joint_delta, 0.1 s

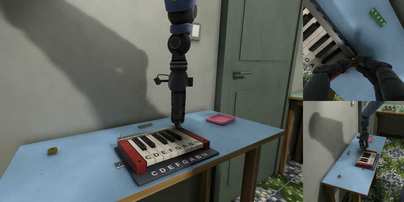R joints 119 20 113 124 48 5 -108, 335 -727 868, -1 -1 -100, -53 -85 1, 12, tips 0 -17 176, 15 16 177, -15 18 177. Torso joints 666. Base. Camera 608 -241 1047, -33 -92 -20, -94 34 -1

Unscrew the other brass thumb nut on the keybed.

R478494487497532499269489t500513495i500491497m500491497 B500500500
